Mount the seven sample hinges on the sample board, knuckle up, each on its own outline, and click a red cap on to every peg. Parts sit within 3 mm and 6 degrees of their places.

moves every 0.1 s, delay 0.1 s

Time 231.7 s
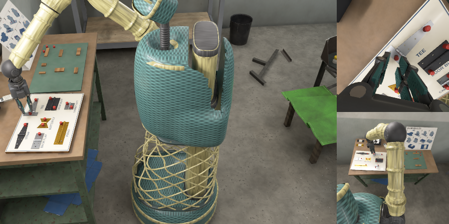C542 R319780581500600500588500547024e394649640

R497499563e506495541
R496499562e506496541
R496500562e507498541
R497500562e508500540
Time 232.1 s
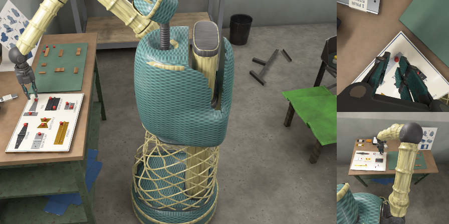C542 R318779608500600500588500548024e397647659

R497499562e509501540
R496499562e510501539
R496499562e510503538
R497500561e511504538
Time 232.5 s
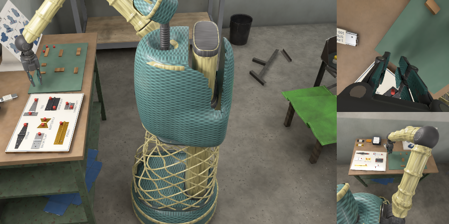C542 R316779636500600500588500548024e401647677

R497500562e511506537
R496499562e511507536
R496499561e511508535
R497500562e512509534
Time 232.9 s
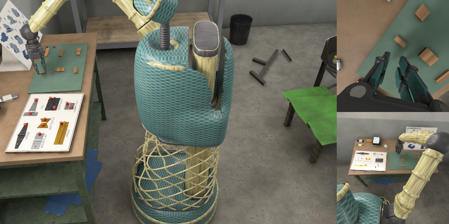C542 R315779663500600500588500548024e406650695

R496500561e512510533
R496499561e512511532
R496499561e511512530
R497500560e511513528
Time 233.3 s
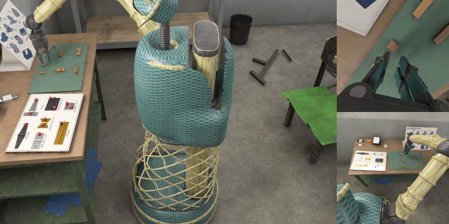C542 R313779690500600500588500548024e411655710

R497500556e510513525
R497499553e508513522
R497499548e507512519
R498499543e506511517
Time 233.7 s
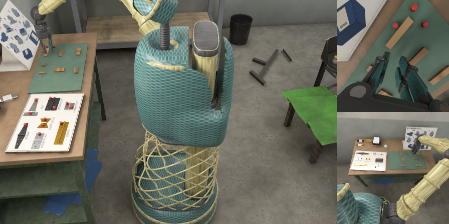C542 R312779716500600500588500548024e415661722

R498500539e504510514
R498500535e503510512
R498500529e503509510
R499501525
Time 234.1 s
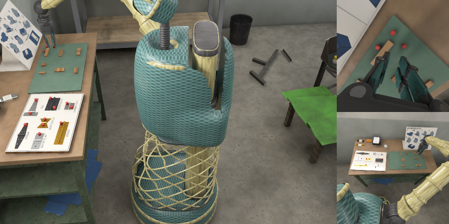C542 R311779734500600500588500547024e417666729

R499502520
R499504515
R499505507
R500506501
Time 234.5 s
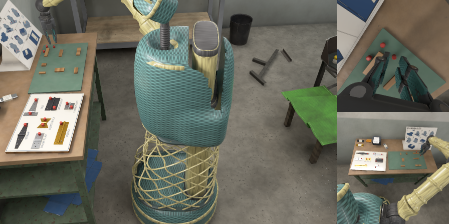C542 R310781743500600500588500547024e417670732

hold
hold
hold
hold
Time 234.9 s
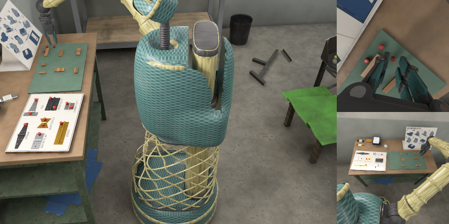C542 R310782744500600500588500547024e417670732

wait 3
R500506499500500500496
R501513499
R501516500
R500514500500500501494
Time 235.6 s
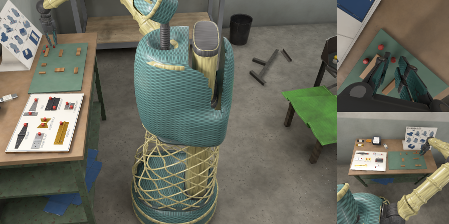C542 R310785744500600500588500547020e416671732

R500508499
R501504499500500500500e500504503
hold
R500500500
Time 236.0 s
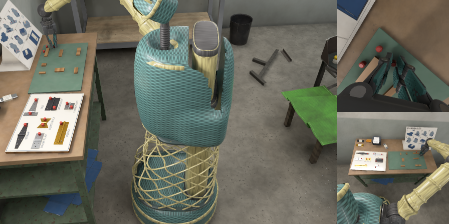C542 R310790744500600500588500547014e415673733

hold
R500499499500500500495
hold
hold
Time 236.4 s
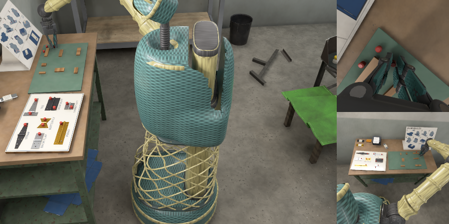C542 R310790744500600500588500547014e415674733

R500500499
R500500499500500500495
R500500499500500500495
R500500500500500500495
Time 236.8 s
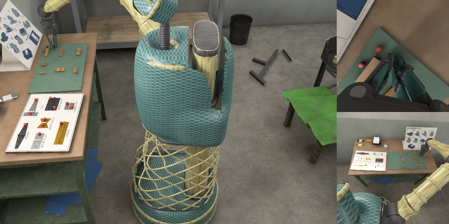C542 R310790744500600500588500547009e415674733

hold
hold
hold
R501490499
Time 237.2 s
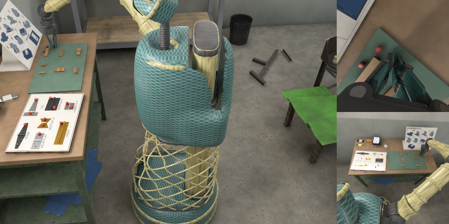C542 R310790744500600500588500547008e415674733

R501480496
R502473483500497500500
R505473467501494500500e509480492
R507482451501489500500
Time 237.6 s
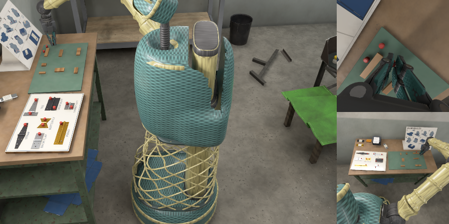C542 R311783741500600500587500549008e417669732

R509492440500485500500
R510498436499483499500e499486485
R510500435499482499500e497489486
R509500435499482500500e495490485
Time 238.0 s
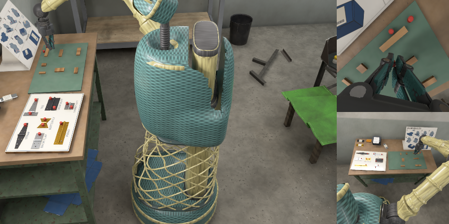C542 R314778717500600501575500566008e418661726

R509500434499483500500e493490483
R510500434500483500500e491491481
R510500435500482500500e490492480
R509500435499482500500e488494479
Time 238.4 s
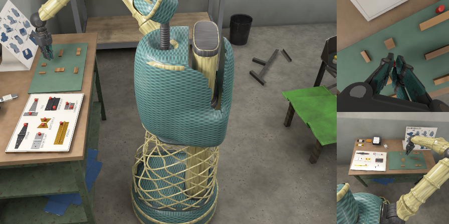C542 R319778688500600501555499583008e415656717

R509500435499483499500e487495478
R510500435499483499500e486496476
R510500435499482500500e486496475
R509500435499482500500e484497473
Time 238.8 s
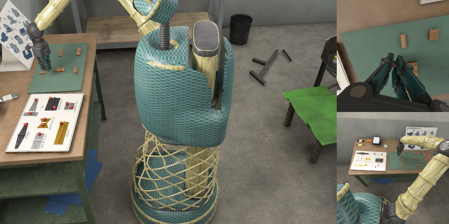C542 R323778660500600501531499595008e410653706

R509500434499483500500e483499471
R509500434499483500500e483500470
R510499435499483500500e483501469
R510500435499482500500e483503468
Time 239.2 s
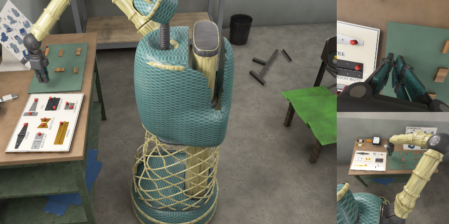C542 R327778631500600501505499600008e403652693

R509501435500482500500e482504466
R509500435500483500500e483505465
R509500435499483500500e484506464
R509500436499483500500e484507463
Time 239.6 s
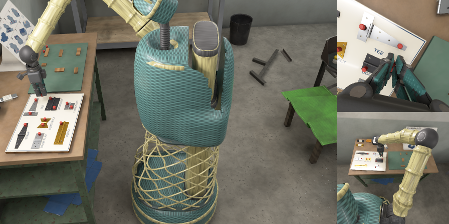C542 R331778602500600501478499598008e395653677

R509500436499483500500e484509462
R509500435499482500500e485510461
R510500436499482500500e486512460
R509500439499484500500e488512461
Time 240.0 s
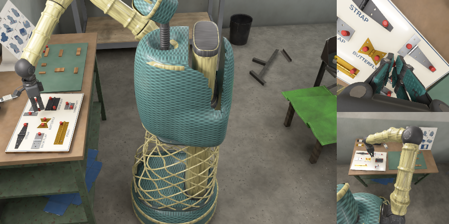C542 R335779574500600501453499588008e389656660

R508500443499485500500e490513462
R508500448500486500500e491513465
R508500452500487500500
R506500457499488500500
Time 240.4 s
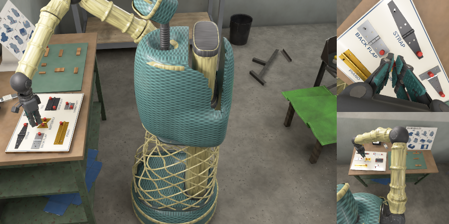C542 R339778549500600501434499575008e384662642

R505501462499490500500
R505502467499492500500e496511477
R505503471499495500500e497511480
R503504478500497501500e498508483
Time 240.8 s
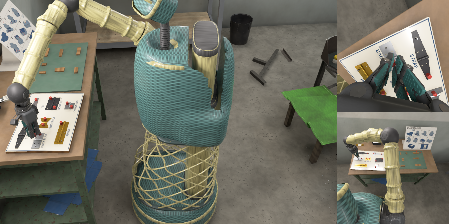C542 R342779531500600500423500563008e382667630

R502506484
R502508492
R501508498
R500504500
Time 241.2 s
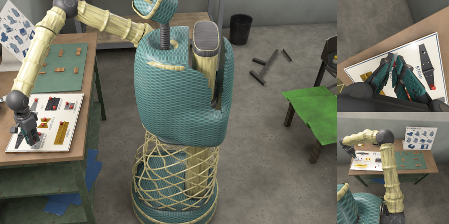C542 R343782524500600501421499561008e381670623

hold
hold
hold
R500500501
hold
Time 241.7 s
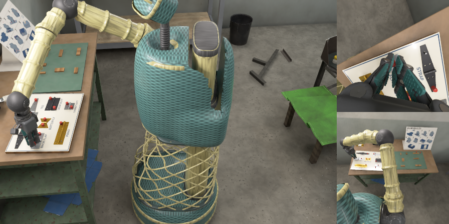C542 R343783524500600500421499561008e381670623

R500500501
R500500501
R500500501
hold
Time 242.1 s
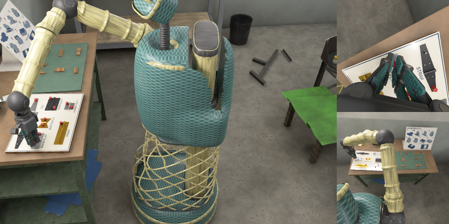C542 R343783524500600500421499561008e381670623

hold
R500502500
R500505500
R500507500
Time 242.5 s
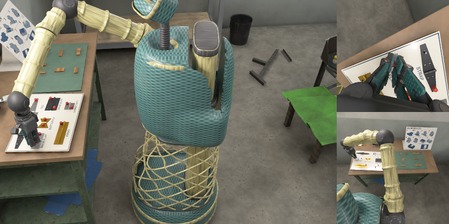C542 R343784525500600500421499561008e381670623

R500507500
R500504500
hold
hold
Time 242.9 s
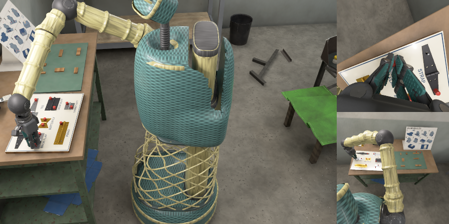C542 R343786524500600500421500561008e381671623

R500504500
R500509500
R500511500
R500513500
R500514500
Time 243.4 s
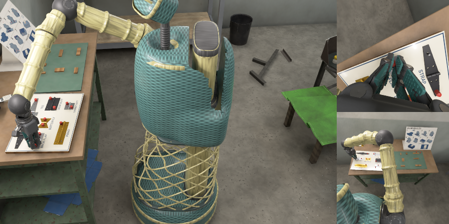C542 R343787524499600500421499561008e380672622

hold
R500509500
R500504500
R500501500e498503503
R500498500e498502504
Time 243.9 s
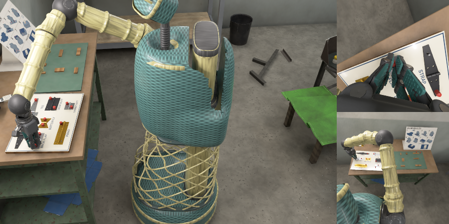C542 R343787524500600500421500561008e381671622

Re500500502
hold
R500497500
hold
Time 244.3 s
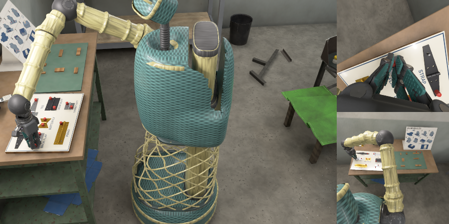C542 R343787524500600500421499561008e380672623

hold
R500497500500500500512
hold
hold
hold
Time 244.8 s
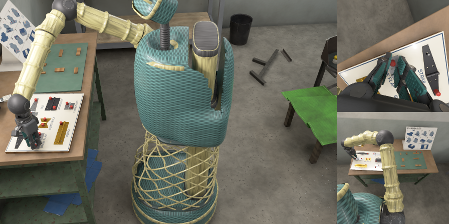C542 R343786524500600500421500561020e380672623

hold
hold
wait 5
R500492502500500500504
R499484507
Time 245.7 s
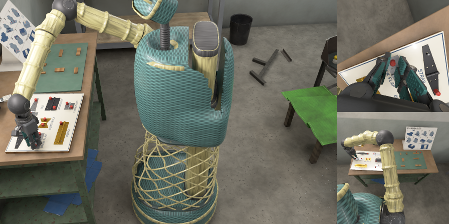C542 R343786524500600500421500561020e380672623

R495483523500501500500
R492488540500502500500
R489494554500503500500e501489546
R488497561500504499500e501491551
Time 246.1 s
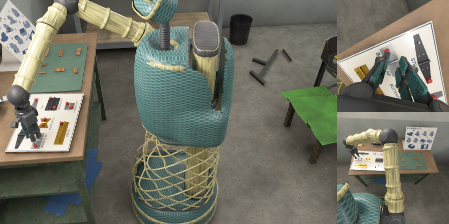C542 R341780534499600500422499562024e382667632

R488499564500505499500e503492551
R488500563500505500500e506493550
R488500563500505500500e507495548
R487499564501505500500e509496547
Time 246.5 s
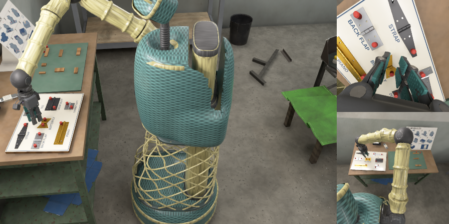C542 R335780561500600500426500568024e383663654

R487499564501505500500e510497546
R487500563501505500500e511499546
R487500563501505500500e512500545
R487500564501505500500e514501543
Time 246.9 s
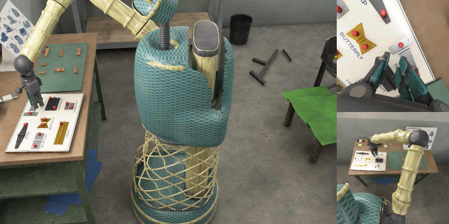C542 R330779589500600500432500573024e388662676

R487499564500505500500e515502542
R487499563500505500500e515504541
R487500563501505500500e515506539
R487500563501506500500e516507537
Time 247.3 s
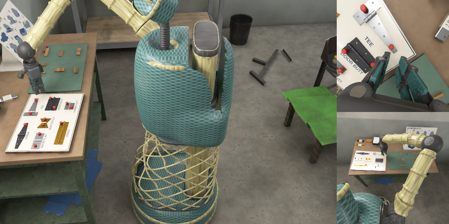C542 R324779618500600499438500578024e394663696

R487499563501505500500e517507536
R488499563501505500500e517508534
R487499563501505500500e517509532
R487499563500505500500e516510531
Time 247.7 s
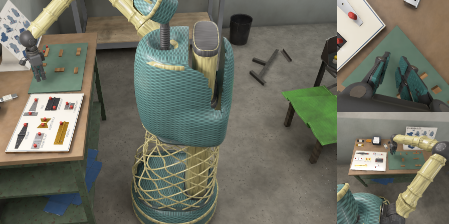C542 R318779646500600500444500583024e402667712

R487500564500505500500e516510529
R487500563501505500500e515511526
R487500563501505500500e514512524
R487499563501505500500e512512522
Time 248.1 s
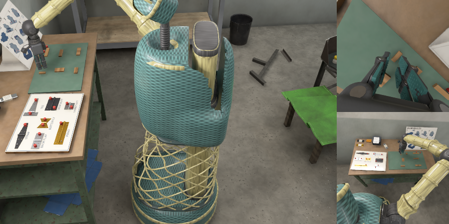C542 R313780674500600499451501587024e409672726

R487499563501505500500e511513520
R487499562501505501500e509513517
R488499559501505501500e507512514
R489499555501505500500e504513512
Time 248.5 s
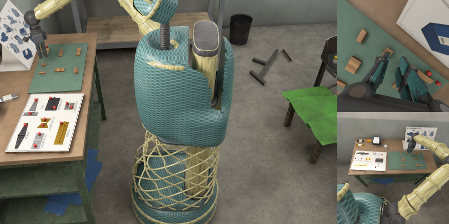C542 R307780702500600499457501590024e414678735

R489499551501504500500
R490500546501503500500
R491499541501503501500
R492499536501503501500e499510505
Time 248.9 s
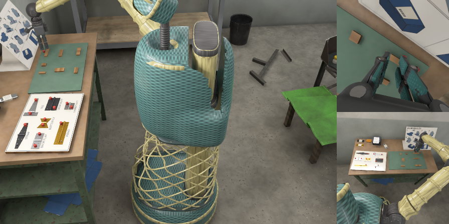C542 R302780725501600500463501593024e415683740

R493500532501503500500e498511504
R494502527
R495502521
R497503515
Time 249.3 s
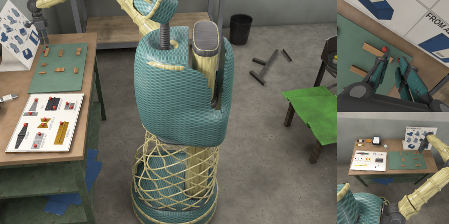C542 R299780740500600500467500594024e414688741

R499505508
R500507502
hold
hold
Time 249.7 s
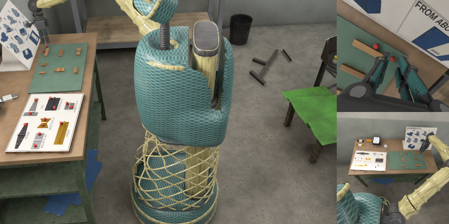C542 R298782745500600500467500594024e413690741

R500499499
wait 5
R500499499
hold
hold
R501505499500500500496
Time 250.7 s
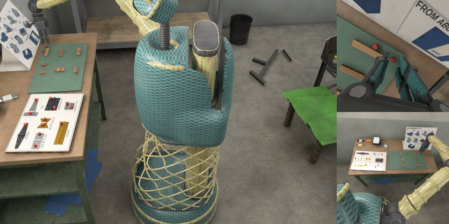C542 R298783744500600500467500594024e413690741

R501512499
R501516499
R501514500500500500494
R501508500
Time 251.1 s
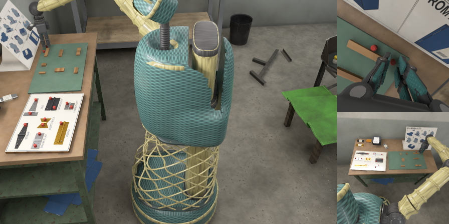C542 R298788744500600500467500594017e412691741

R500503499
R500501499
hold
R500500499500500500495
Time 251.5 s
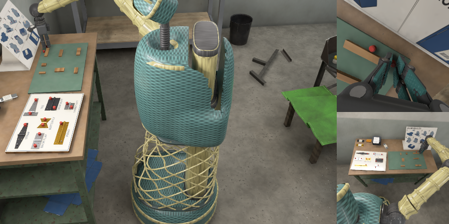C542 R298790744500600500467500594014e412692742

hold
R500499499500500500495
R501499500500500500495
R501499500500500500495
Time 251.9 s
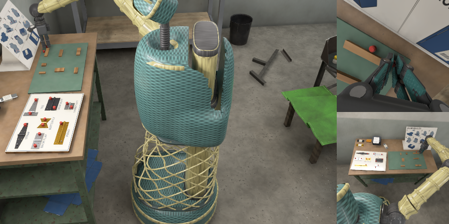C542 R298790744500600500467500594009e411692741

hold
hold
hold
hold
R500491499e503499502
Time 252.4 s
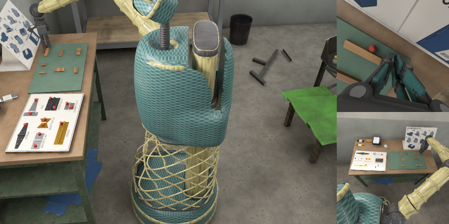C542 R298790744500600500467500594008e412692742

R501481497
R505474486
R509473472
R514481456500499500500e511480498
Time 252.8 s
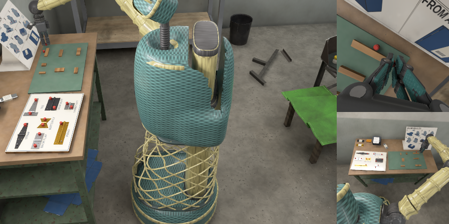C542 R299783742500600500467500594008e414689742

R519491445500498500500e510482498
R521498441500497499500e507483495
R520499440499497499500e503484492
R520499439499497499500e501484491
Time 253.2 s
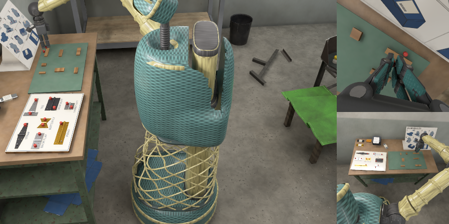C542 R307778720499600501464499593008e418680740

R521500439500497500500e499484489
R521500439500497500500e497485487
R521500439499498499500e494486484
R520500440499498499500e492485482
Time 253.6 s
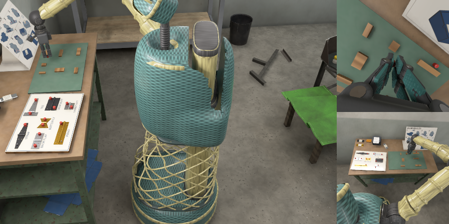C542 R316778694499600501460499592008e418673735

R520500439499497500500e490485479
R520500439499497500500e489486478
R520500439499497500500e488487476
R520500440499497499500e486487473
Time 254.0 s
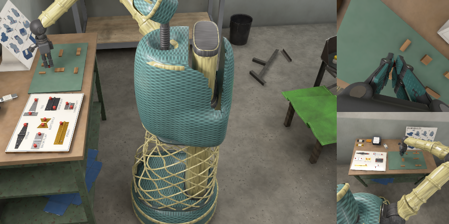C542 R325778668499600501457499590008e414666726

R520500440500498499500e485487471
R520500439500498500500e485487469
R521500439499497500500e485488466
R521500439499497500500e485489465
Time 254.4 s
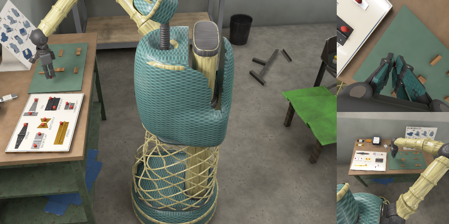C542 R333778642500600501453499588008e408660713

R520500440499497500500e485490462
R519500439499497500500e485491460
R520500439499498499500e485492459
R521500440499498499500e486493457
